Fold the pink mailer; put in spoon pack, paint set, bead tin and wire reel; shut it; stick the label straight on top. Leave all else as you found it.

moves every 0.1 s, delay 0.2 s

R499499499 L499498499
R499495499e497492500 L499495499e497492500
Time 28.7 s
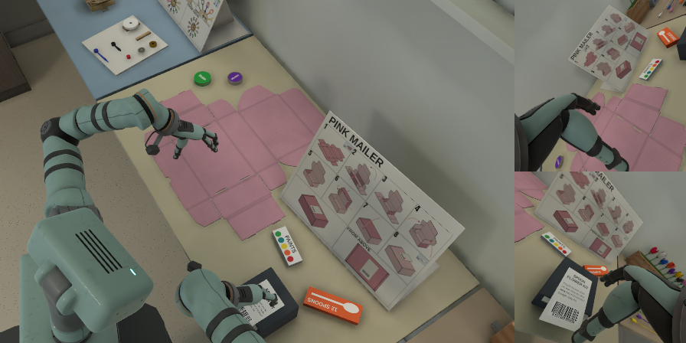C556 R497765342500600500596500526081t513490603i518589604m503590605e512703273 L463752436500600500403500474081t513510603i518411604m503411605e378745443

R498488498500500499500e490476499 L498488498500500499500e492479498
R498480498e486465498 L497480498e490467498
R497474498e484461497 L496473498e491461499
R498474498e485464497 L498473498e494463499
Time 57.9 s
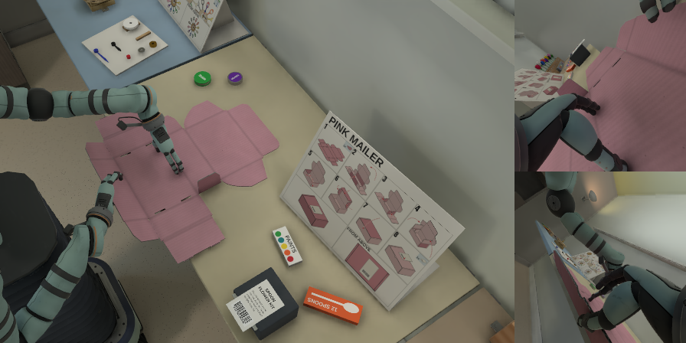C556 R408784431510574566512433573047t515508605i518567605m503568605e367784324 L436798462503600498435503576081t512511602i518411604m503410605e351760482

R524490515500490500500
R525496515500490500500t494507500
R525501515500491500500t494507500e545491509
R524506515501491500500t494508500e538490511
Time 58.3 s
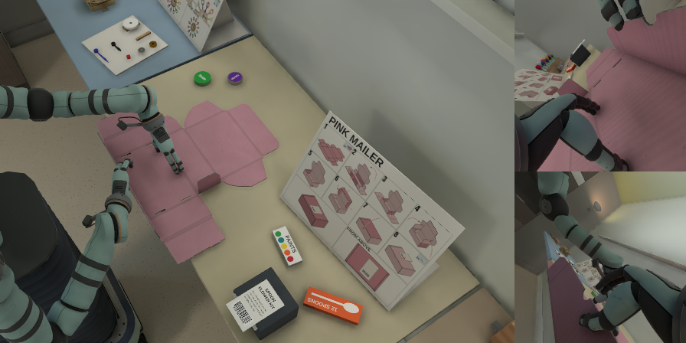C556 R416780437500575567501433575046t514509604i518567605m503568605e390782327 L436798462503600498435503576081t513511602i518411604m503410605e350760482

R523511514501491500500e534489511
R520516512500491499500e526491512
R515521509500491499500
R511520507500494500500t493500499
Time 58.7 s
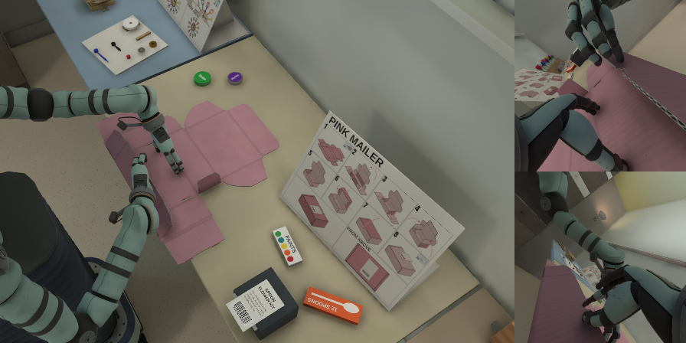C556 R425784443491574566490433574039t515516604i518567605m503568605e404778332 L436798462503600498435504576081t513511602i518411604m503410605e350760482

R507513507t491495500
R505509507t488488501 Lt503495501
Rt486485502 Lt504495501m504505501
Rt484482502
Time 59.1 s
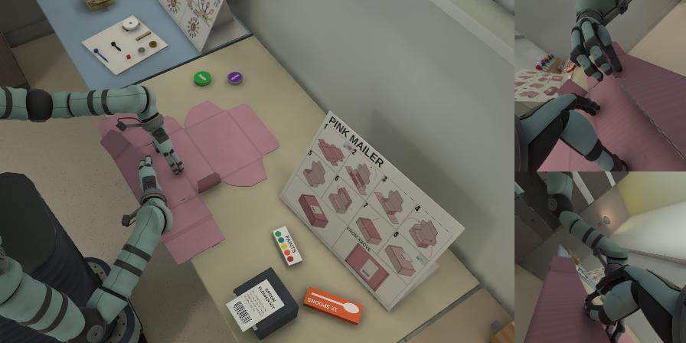C556 R426787443487574566487433573031t519524602i518567605m503568605e407777334 L436798461503600498434504575081t511511602i518411604m502411605e350760482

Rt483480501
Rt481478501 Lm504505502
Rt480476500 Lt505496501
Rt479474499 Lm505506502
Rt478472498
Rt477471497
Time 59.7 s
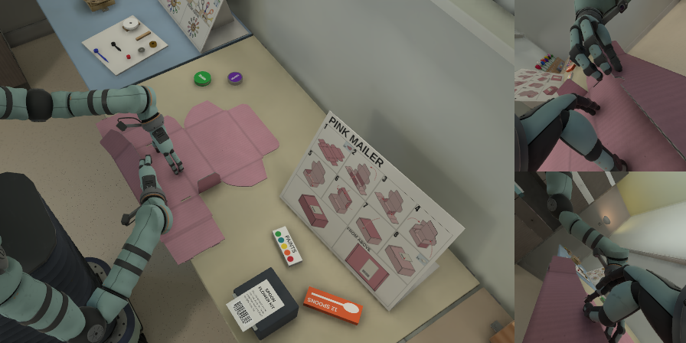C556 R426786443487574566487433573033t518522603i518567605m503568605e407777334 L436798461503600499434503575081t511510602i518411604m502410605e350760482

Rt477471497 Lt506496501
Rt476471496
Rt476471495
Rt475470494
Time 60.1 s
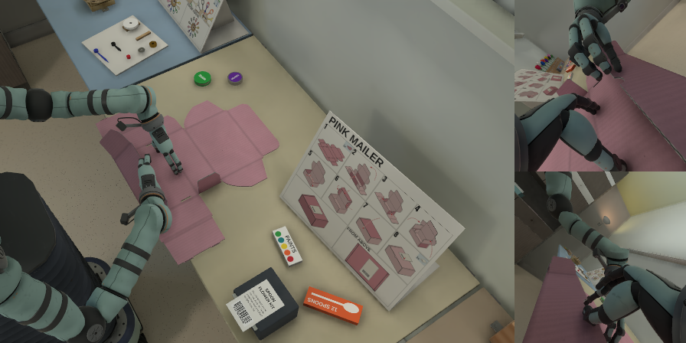C556 R426786443487574566487433573036t516519603i518567605m503568605e407777334 L436798461503600499435503576081t511510602i518411604m505410605e351760482

Lt507497500m501506502
R503501499500502499500t474469493
R497484491500504499500t474471493 Lt508497500m500506502
R492472481t479475493 Lt508497501
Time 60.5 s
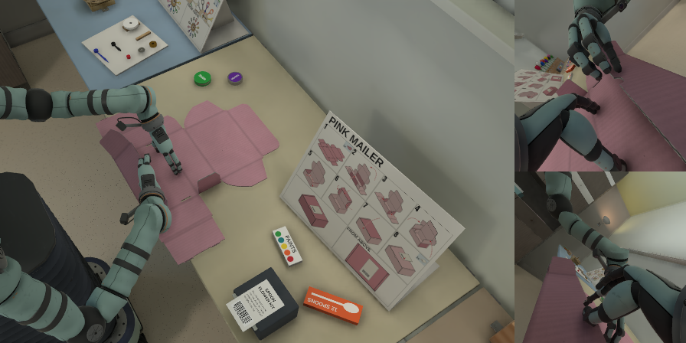C556 R425785443487574566487433573037t514518604i518567605m503568605e407777333 L436798461503600499435503576081t511510602i518411604m505410605e351760482

R490468473t489489494
R494476466500502499500t499500498e494493468 Lm497506502
R499489461499508500500t504505501e482495464
R504498458498513501500t509509503e472497461 Lt505495501
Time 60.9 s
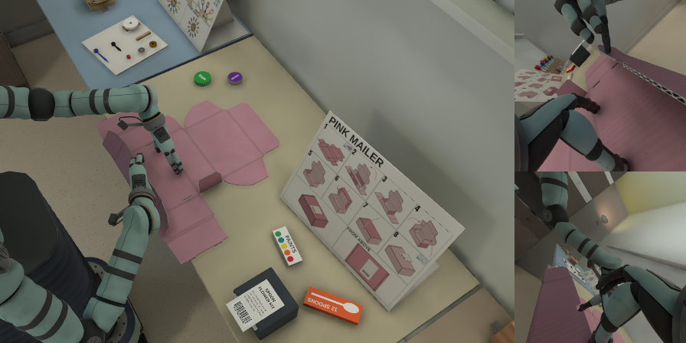C556 R422774434491575566490434574063t492492598i518567605m503568605e406774321 L437798462503600498435503576081t514511602i518411604m507411605e351760482

R507502456497515500500t509508503e465497462 Lm498504502
R509504456497517500500t510510503 Lm497504503
R509504456497518500500t510510503
R506504467497513500500t508508503 Lt505496501m496504503
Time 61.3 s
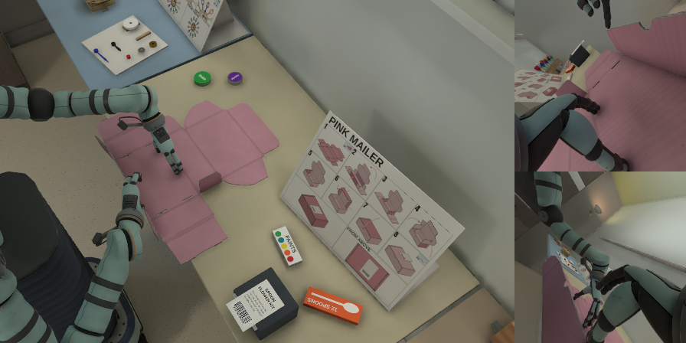C556 R425773415504577564505436577054t501501601i518567605m503568605e392773305 L437798462503600498436503576081t513510602i518411604m506411605e351760482

R503502486t505506502
Rt504503501 Lm496504502
Rt503501500
Lm496504501
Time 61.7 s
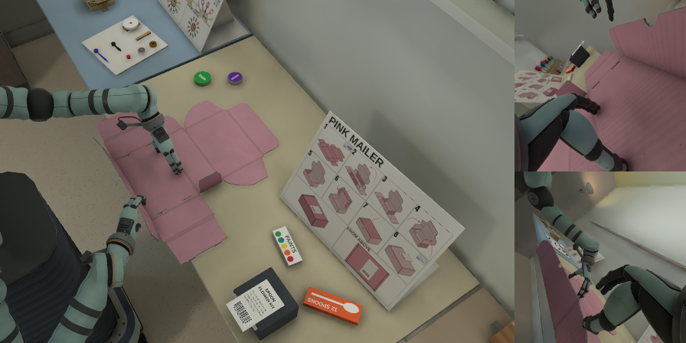C556 R427774404513579560516438577044t510511604i518567605m503568605e384771299 L436798461503600498436504577081t513510602i518411604m505411606e350760482

Lm495504501
hold
Lm495503501
R501501501
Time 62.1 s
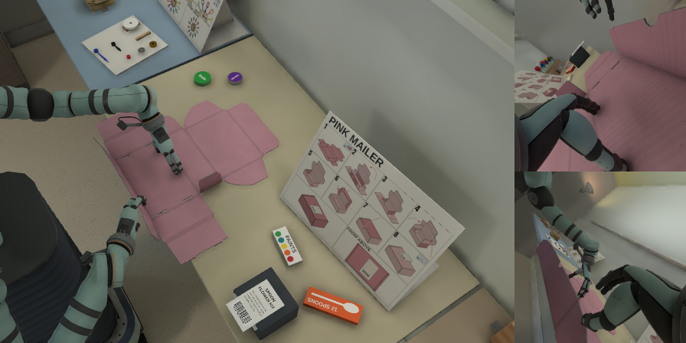C556 R427774403513579560516438577044t512511604i518567605m503568605e384771299 L436798461503600498436504577081t512510602i518411604m504411605e351760482

Lm495503501
hold
hold
hold
R506517499e499499498
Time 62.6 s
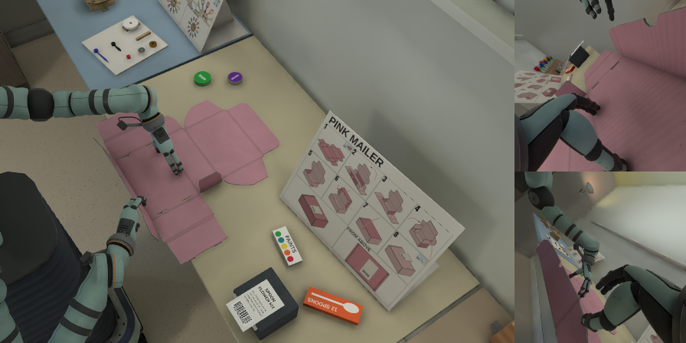C556 R427775403513579560516438577044t512511604i518567605m503568605e384771298 L436798461503600498436503577081t513510602i518411604m502411605e351760482

R512532498500498500500e503497496
R518522503500497500500 Lm498503502
R522504510500496501500 Lt506497500m499503502
R522496515499492501500
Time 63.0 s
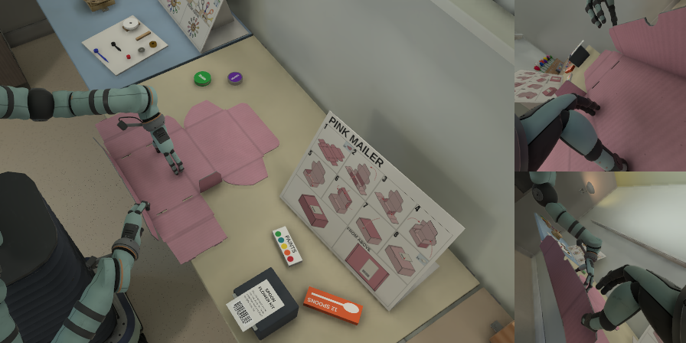C556 R430783403512579561515438577044t512511604i518567605m503568605e387770298 L436798461503600498436503576081t513510602i518411604m501410605e351760482

R519495518499489500500
R515495522498487500500 Lm500503502
R511496525496486500500t500502500
R506498527493486499500t500503501 Lt505496501
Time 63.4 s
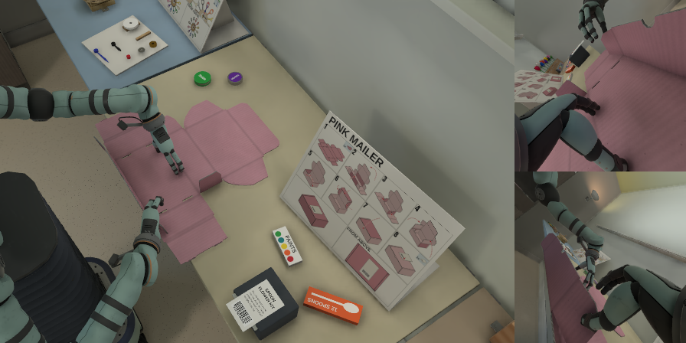C556 R438782410503579561504439579046t513509604i518567605m503568605e404767304 L436798462503600498436503576081t513510602i518411604m502410605e351760482

R501501529491486499500
R495503529490486499500 Lm500503502
R489505527490486498500t500503500
R484506524490487498500
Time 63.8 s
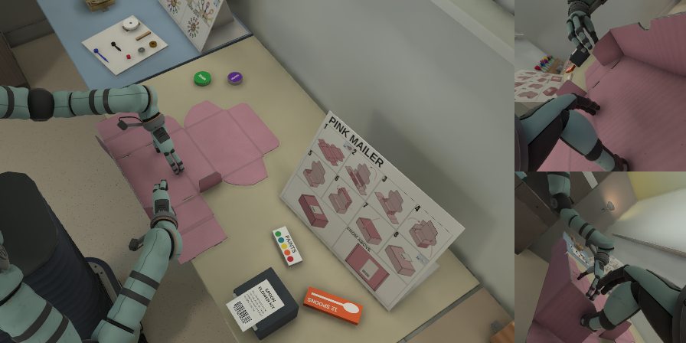C556 R439782422492586551486448584045t513510605i518567605m503568605e420763317 L437798462503600498435503576081t513510602i518411604m502410605e350760482

R480507521490487497500
R477508515491486497500 Lt504495501m500504502
R474508510492487497500
R472507506493489497500 Lt503496501
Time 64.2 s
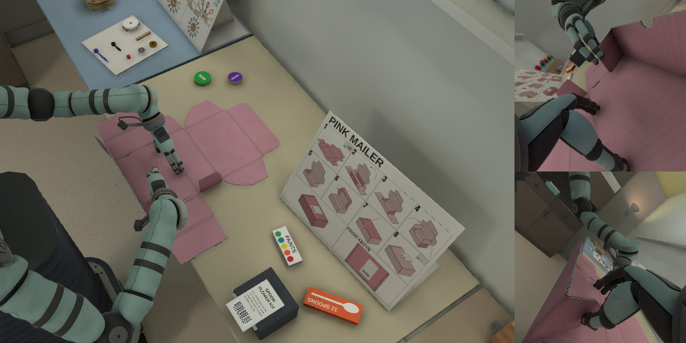C556 R431786431486593535466462586043t512512605i518567605m503568605e428760329 L437798462503600498435503576081t514510602i518411604m503410605e351760482

R474506502495492497500 Lm500504502
R484503500497495499500
R498499501t501501499e499502503
R518494507500501501500t501500499
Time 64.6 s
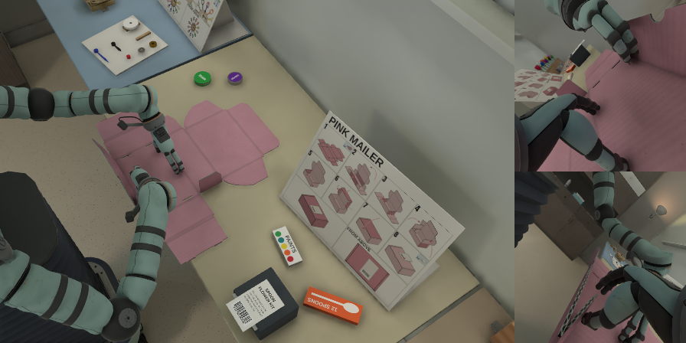C556 R420789433486596524451472583043t512512605i518567605m503568605e429759333 L437798462503600498435503576081t514510602i518411604m503410605e351760482

R534489512501502501500
R538484511503503501500t501499500 Lm501504502
R534480507504506501500
R522473502505509502500t500499500
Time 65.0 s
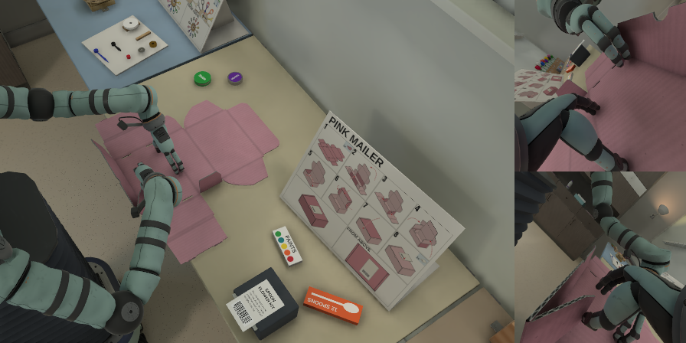C556 R429786436485596525452471583043t513512604i518567605m503568605e432757338 L437798462503600498435503576081t514510602i518411604m503410605e351760482

R511469498506511503500t500497500i500503500m500502500
R508474490502511501500t499491500i500509500m500508500
R508482482496509499500t500487500i500513500m500513500
R509490476490506497500
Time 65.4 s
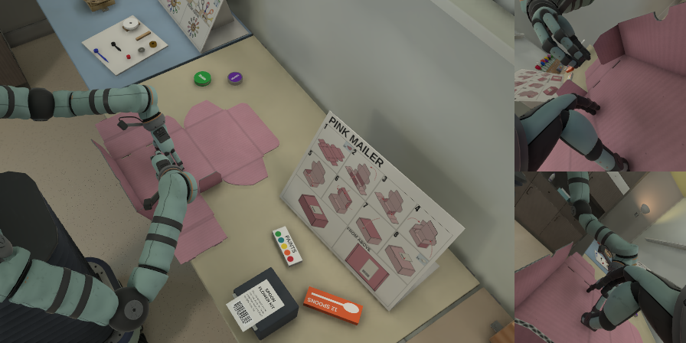C556 R438774436486593534465464587046t513510604i518569605m503569605e434753333 L437798462503600498435503576081t514510602i518411604m503410605e350760482

R510496473487504496500t500493500
R507498482491502497500m500502500
R503499495
Lm501505501
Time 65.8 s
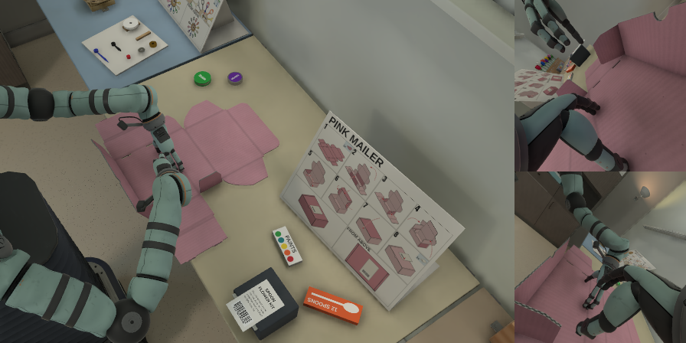C556 R442770425494598520472479594070t513498604i518580605m503581605e438745326 L437798462503600498435503576081t514510602i518411604m503410605e350760482

hold
Lt502496500
hold
R499499500
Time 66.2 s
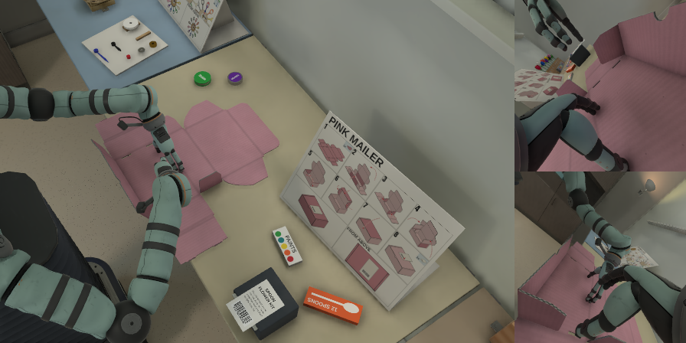C556 R442771425494598520472479594070t512498604i518580605m503581605e438744326 L437798462503600498435503576081t514510602i518411604m503410605e351760482

hold
hold
hold
Lm501505502
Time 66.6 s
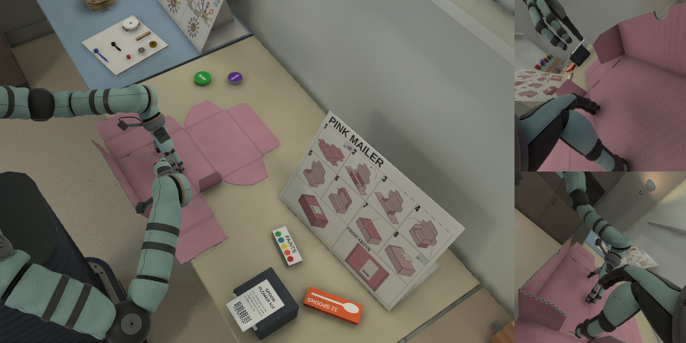C556 R442770425494598520472479594070t512498604i518580605m503581605e438744325 L437798462503600498435503576081t514510601i518411604m503410604e350760482

R500501506499500500500t500497500i500504500m500504500 L496506504t500486504i500509501m500508501
R500506517496499499500t500492499i500506500m500509500 L492492512t499487503i500510501m500512501
R499509526493498498500 L488479522t499484503i500512501
R497509530493498497500i500505499 L485473530498499498500t499487500i500513500m500512500
R496509529493498497500 L484478532496498496500i500512500m500512500e484498515
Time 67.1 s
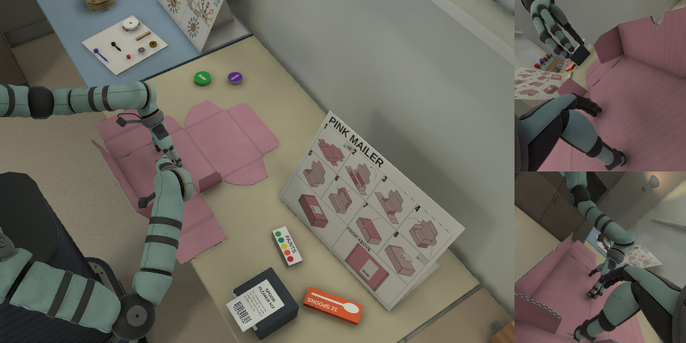C556 R443773431495599514470485594081t512491604i518586605m503588606e440744334 L434794467501600499435502576066t513498605i518421605m503420605e348759486

R497511527493498497500 L488485528493497493500t500499500i500506500m500510500
R498517522495498498500 L492492524491496490500t500499500i500504500m500505500
R499528515497499498500 L494496523490495488500i500503500m500501500
R499536509498500499500 L495497522489495488500t501485498i500511499m500504499
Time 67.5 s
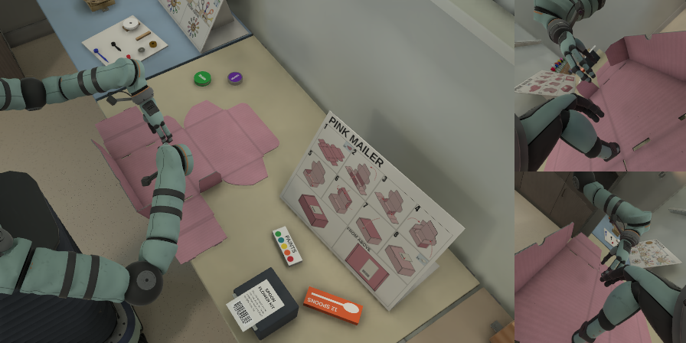C556 R442780443498600504466496594081t512490603i518589604m503590605e441744349 L430787479512599489432517572048t513492605i518431605m503431605e340760492

R499539503 L494498522489495488500t500498500i500501500m500501500
R499534499 L494498522489495487500i500498500
R499522499 L494498522489495487500
R499513499500500499500 L493499522489495487500
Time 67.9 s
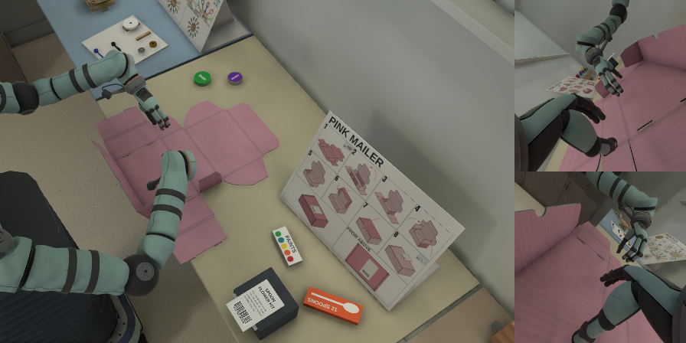C556 R442796445498600502466498594081t512490603i518589604m503590605e436751352 L428786489532591474433541561039t513486604i518435605m504433605e333765491

R499511499 L493499522489494487500
R500513499 L494500522488494488500
R500514498 L495501523488495488500
Rt501502501 L497502520491496490500
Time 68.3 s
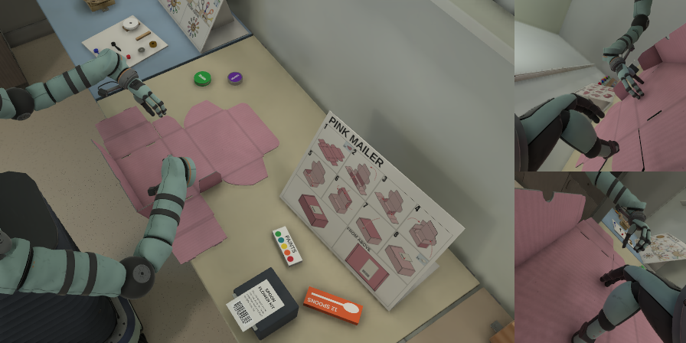C556 R442798446500600504466496594081t512488603i518589604m503589604e435752353 L425785499552577463439564546043t513488604i518433605m504432605e330767488

L499501510496497495500
Rt502503501m501502502
L501499500500500500500
Rt502504501
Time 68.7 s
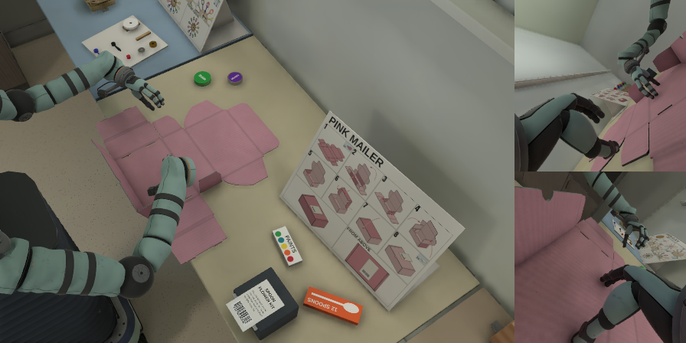C556 R442798446500600504466496594081t512488603i518589604m503589604e435753353 L424786504561568459444573538043t513488604i518433605m504432605e331768488

R500513498m500502502
hold
Rt502505501m500503502
Rm500503502 L502500501
L503500501
Rt501505501m499502502
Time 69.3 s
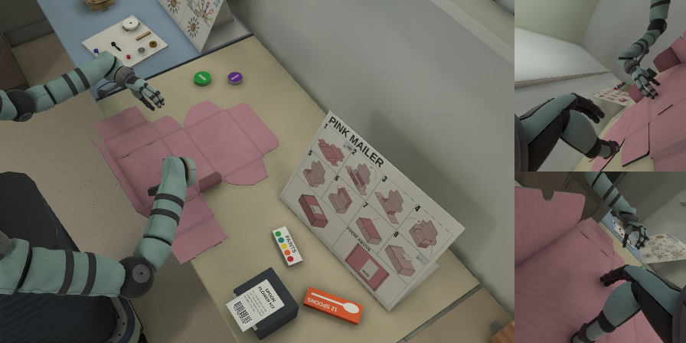C556 R442798446500600504466496594081t513488602i518589604m504589605e435753353 L424786504561568459444573538043t513488604i518433605m504432605e332767488

R499514499
Rt501506501
hold
Rt502507501
L501509500
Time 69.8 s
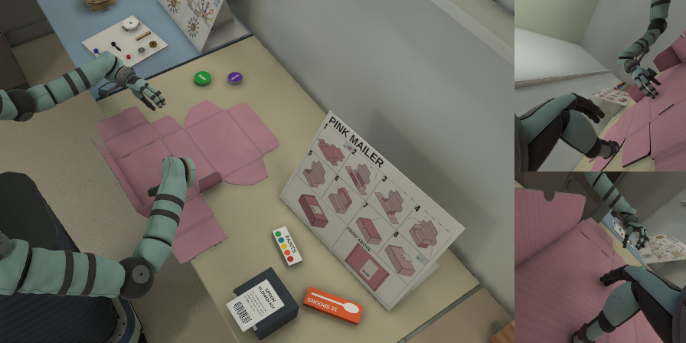C556 R442798445500600504466496594081t513489603i518589604m504590606e435753353 L425786504561568459444573538043t513488604i518433605m504432605e332767488

L501521500
Rt502505501 L502521500
Rm499500501 L502514499
Rt501505501 L503507497
